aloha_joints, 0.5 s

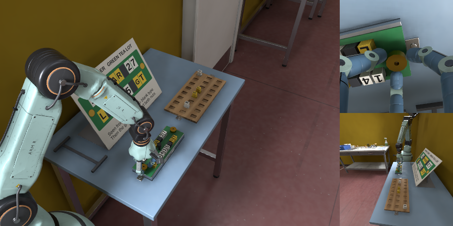R joints 97 33 118 15 32 -169, -72 -433 48, 1 1 -100, 51 86 1, 30, tips 0 -23 146, 20 12 147, -20 12 147. Torso joints 283. Base. Camera -630 26 1049, 48 -52 -71, -74 -68 0
[1.692, 0.570, 2.052, 0.261, 0.559, -2.947, 0.21, 0.000, -0.023, 0.146, 0.020, 0.012, 0.147, -0.020, 0.012, 0.147, 0.283, 0.000, 0.000, 0.000]

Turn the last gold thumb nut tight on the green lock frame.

[1.692, 0.570, 2.054, 0.263, 0.556, -2.946, 0.14, 0.000, -0.019, 0.147, 0.015, 0.009, 0.147, -0.016, 0.009, 0.147, 0.283, 0.000, 0.000, 0.000]
